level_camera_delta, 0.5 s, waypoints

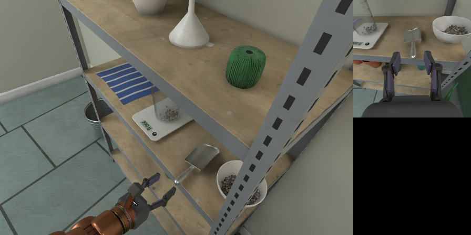R -18 572 277, 64 28 71, 74 2 -67, 50. Camera 665, 3 73 69, 100 -4 0

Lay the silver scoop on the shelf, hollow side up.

done
